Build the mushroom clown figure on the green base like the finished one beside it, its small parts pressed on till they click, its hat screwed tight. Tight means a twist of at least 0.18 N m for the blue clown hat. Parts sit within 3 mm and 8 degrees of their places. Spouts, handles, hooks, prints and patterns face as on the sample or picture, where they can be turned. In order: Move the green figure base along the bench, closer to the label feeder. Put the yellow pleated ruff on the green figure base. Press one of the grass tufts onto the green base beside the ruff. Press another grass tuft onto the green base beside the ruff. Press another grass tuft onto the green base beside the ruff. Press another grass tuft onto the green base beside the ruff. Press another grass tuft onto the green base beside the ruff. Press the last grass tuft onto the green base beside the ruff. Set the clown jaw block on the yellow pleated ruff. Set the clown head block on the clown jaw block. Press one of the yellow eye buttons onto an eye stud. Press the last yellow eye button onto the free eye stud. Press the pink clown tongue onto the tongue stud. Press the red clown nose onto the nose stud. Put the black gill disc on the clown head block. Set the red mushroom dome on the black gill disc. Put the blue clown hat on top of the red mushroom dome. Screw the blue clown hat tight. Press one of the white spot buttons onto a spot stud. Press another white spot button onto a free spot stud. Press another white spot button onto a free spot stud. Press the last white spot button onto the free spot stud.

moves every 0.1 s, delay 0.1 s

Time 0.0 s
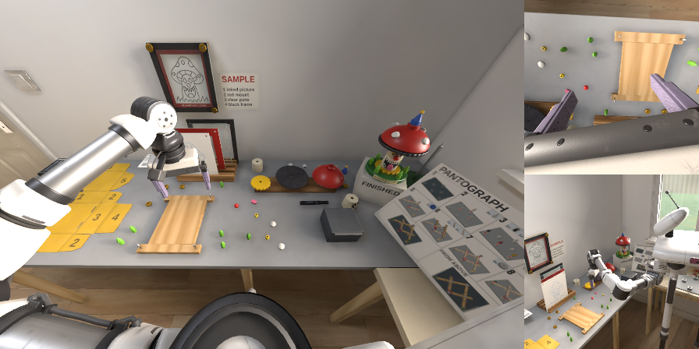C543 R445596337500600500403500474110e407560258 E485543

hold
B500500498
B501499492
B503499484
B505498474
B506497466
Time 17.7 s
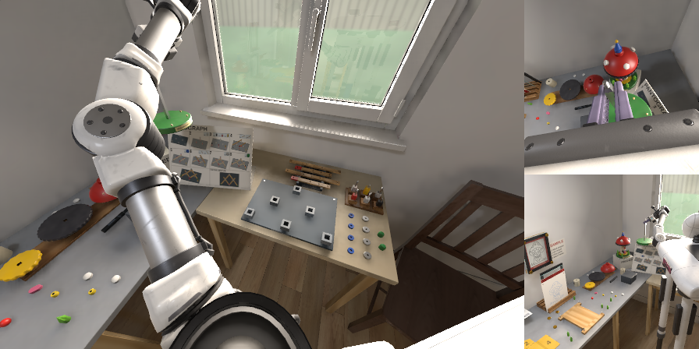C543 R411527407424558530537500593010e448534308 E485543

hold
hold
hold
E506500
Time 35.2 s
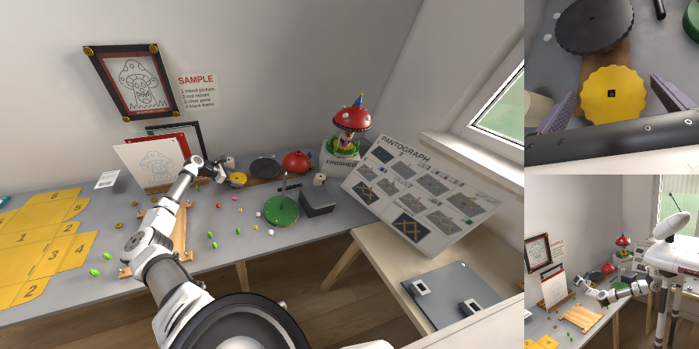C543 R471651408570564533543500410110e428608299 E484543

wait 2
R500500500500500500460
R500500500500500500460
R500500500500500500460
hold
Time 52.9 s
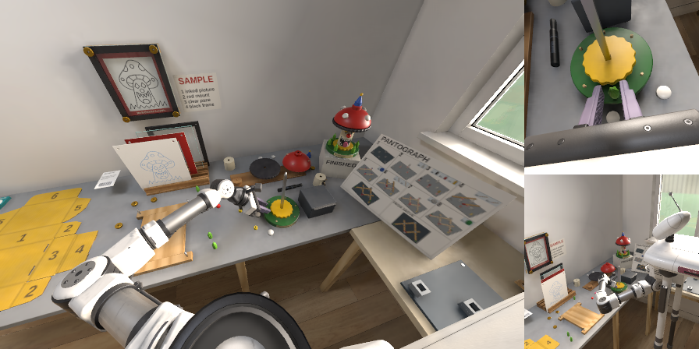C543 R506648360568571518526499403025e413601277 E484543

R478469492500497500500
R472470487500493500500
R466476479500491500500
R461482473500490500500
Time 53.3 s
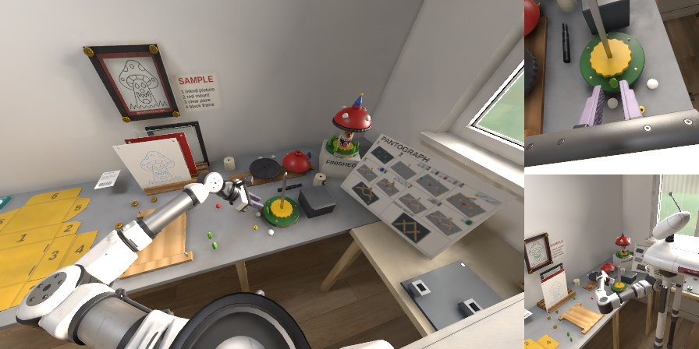C543 R497636357567571521530499405025e409595269 E484543

R458490469500490500500
R457495467500490500500
R458500466500491500500
R459504466500490500500
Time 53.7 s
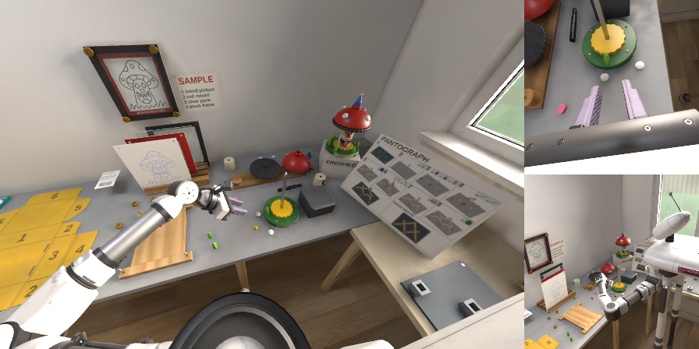C543 R481631345563571530543500410032e405592246 E484543

R460508466500490499500
R460512467500489499500
R464516470500489500500
R469520474500490501500
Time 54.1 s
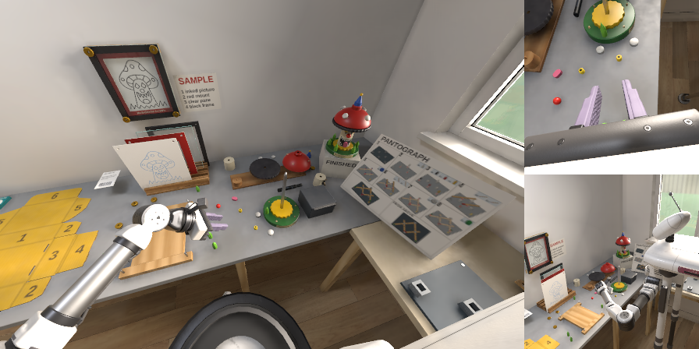C543 R467633334560571538554500416032e409594221 E484543

R480521483500492500500
R489520492500493500500
R497513498
hold
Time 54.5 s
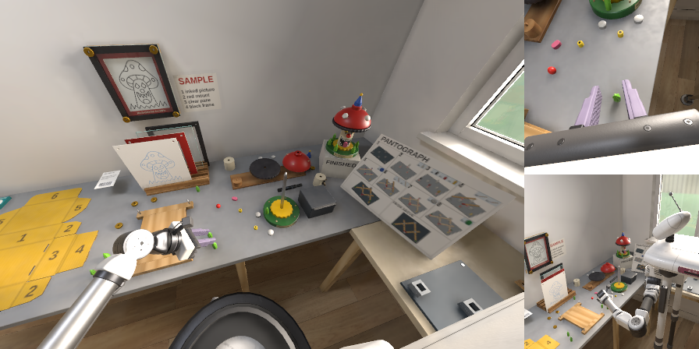C543 R456642325554570547566500425032e414597208 E484543

hold
hold
R501509501
R503519503
R504528504
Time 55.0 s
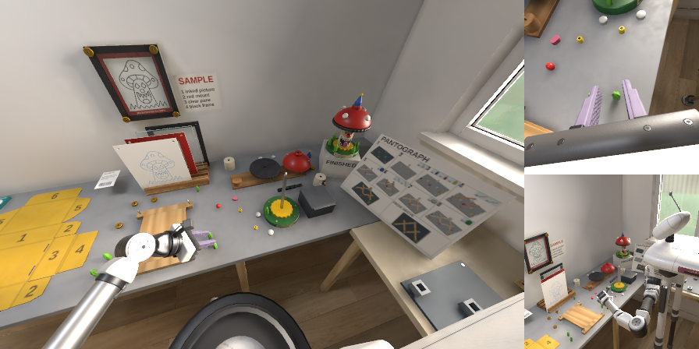C543 R456644325553571547567500425032e415598207 E484543

R504530504
R503526502
R501519500e503511502
R500510500e502507500
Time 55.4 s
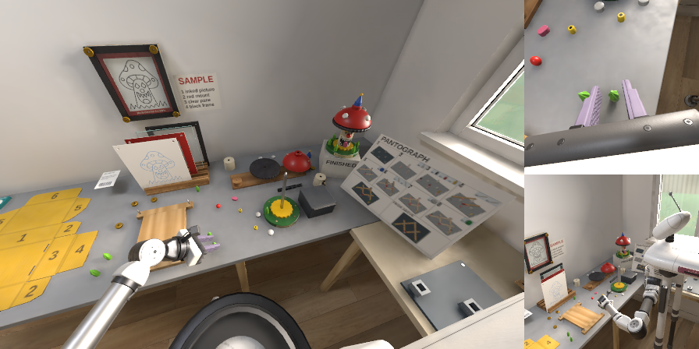C543 R457655326553570547566500425032e415603209 E484543

Re501503500
hold
hold
hold
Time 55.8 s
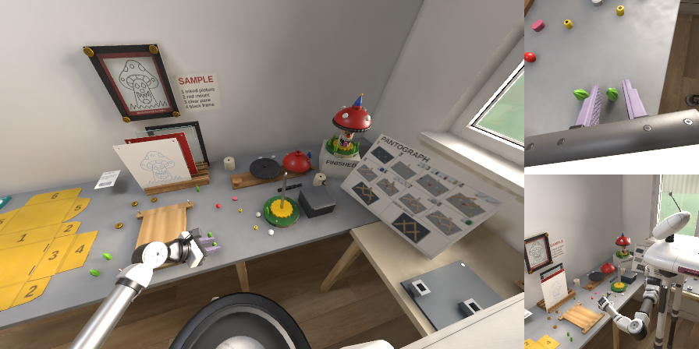C543 R457657326553570547567500425032e416605209 E484543

R500500500500500500468
hold
hold
hold
hold
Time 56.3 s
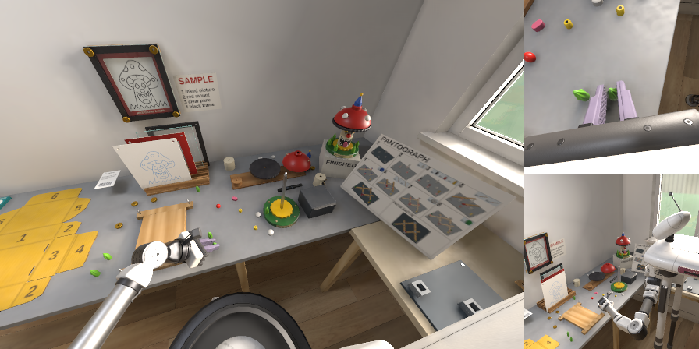C543 R457657326553570547567500425017e416605209 E484543

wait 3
R500489500500501500500
R502478502500503500500
R508468509500508500500
R515465517500513500500
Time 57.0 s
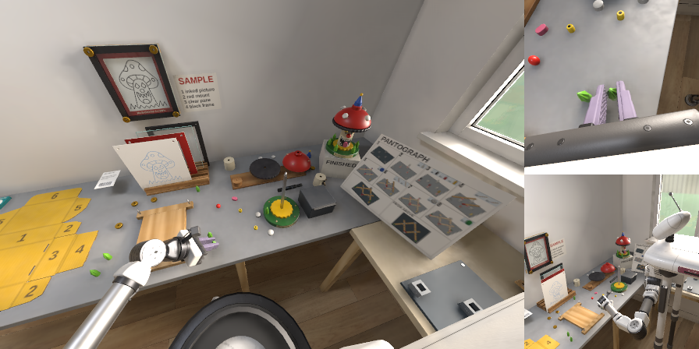C543 R457653326553571547565500424016e415603210 E484543

R522468528500517500500
R528474535500518500500
R532482540500518500500
R534488541500517500500
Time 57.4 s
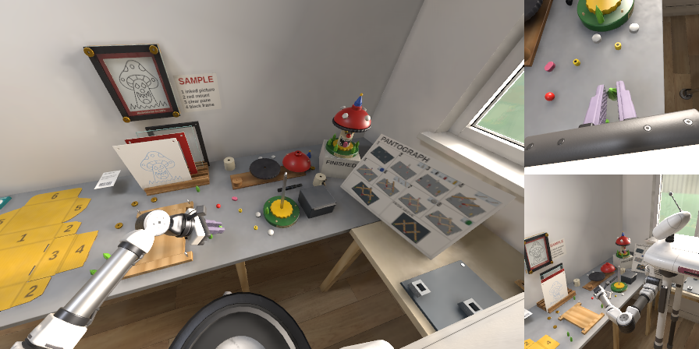C543 R465641336562571534548500412016e408598228 E484543

R534493542500517500500
R534496542500517500500
R534499541500517500500
R535502541501516500500
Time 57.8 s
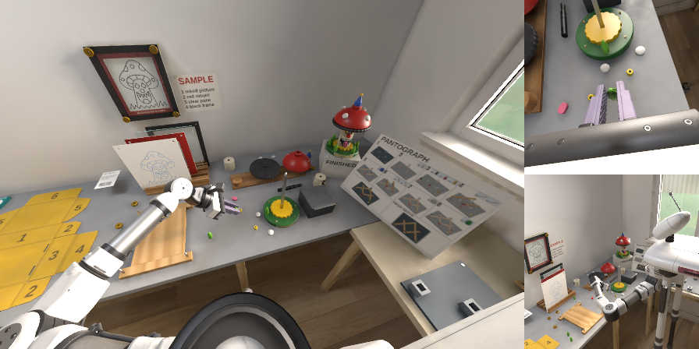C543 R479637352568571518526500403016e407598257 E484543

R536506540501517500500
R536510538500517500500
R533514532500517500500
R529517525500516500500
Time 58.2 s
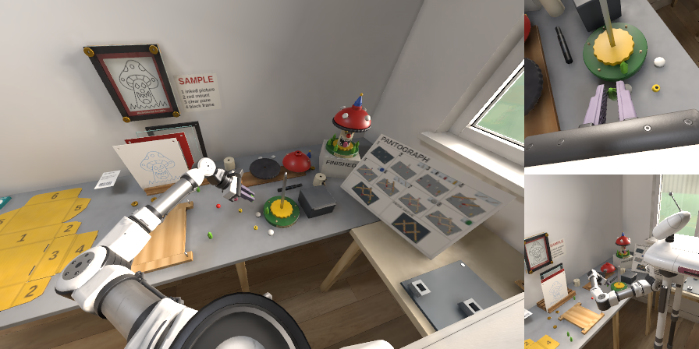C543 R491639366570571503505500400016e415599285 E484543

R521517516501512500500
R514515508500509500500
R506509502
hold
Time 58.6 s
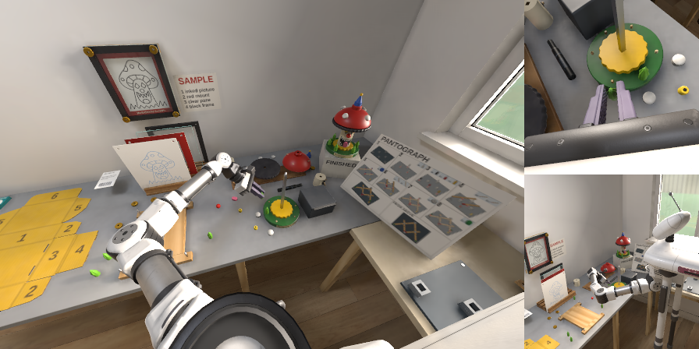C543 R503646375570571488484500401016e425601299 E484543

hold
R500500500
hold
R505501499
R512502498
